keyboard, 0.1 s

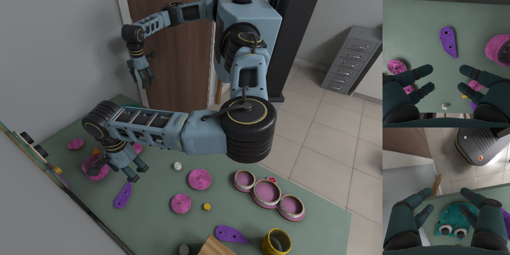R -234 517 810, 0 100 0, 69 0 -73, 51, tips 19 -34 131, 19 33 131, -19 33 131, -19 -33 131. L -193 519 318, 1 100 2, -83 0 56, 41, tips 18 28 112, 19 -29 113, -19 -29 113, -19 29 113. Base. Camera 618, 0 72 70, 100 1 0

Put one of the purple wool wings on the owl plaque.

R> x1 L> a6 f15 s6 q3 x1
